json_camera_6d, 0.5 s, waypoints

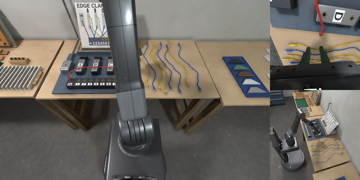R 20 -170 836, 24 51 82, -21 -80 56, 26. Base. Head 0 55. Camera 1514, 0 -57 -82
{"arm": {"position": [0.020, -0.170, 0.836], "rotation": [-0.947, 0.311, 0.086, -0.212, -0.801, 0.560], "gripper": 0.026}, "base": [0.000, 0.000, 0.000], "head": [-0.001, 0.960]}

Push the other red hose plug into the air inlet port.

{"arm": {"position": [0.026, -0.169, 0.887], "rotation": [-0.972, 0.236, -0.002, -0.197, -0.805, 0.560], "gripper": 0.026}, "base": [0.000, 0.000, 0.000], "head": [-0.001, 0.960]}
